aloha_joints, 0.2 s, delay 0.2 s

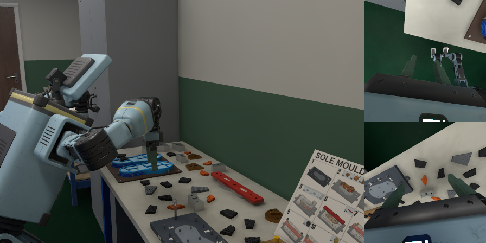R joints 89 108 -34 130 110 -105 57, 283 -468 166, -1 -8 -100, 48 88 -7, 110. L joints 136 62 -85 134 108 -98 -123, 362 250 124, 0 -1 -100, -28 -96 0, 44. Torso joints 355. Base. Camera -440 -1464 584, 64 74 -21, 75 -66 -1
[2.372, 1.087, -1.479, 2.338, 1.887, -1.710, -2.147, 0.40, 1.550, 1.890, -0.598, 2.272, 1.921, -1.829, 0.992, 1.00, 0.355, 0.000, 0.000, 0.000]

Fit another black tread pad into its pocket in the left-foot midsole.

[2.371, 1.087, -1.480, 2.339, 1.886, -1.710, -2.146, 0.40, 1.787, 1.905, -0.836, 2.276, 1.896, -1.853, 1.043, 1.00, 0.355, 0.000, 0.000, 0.000]
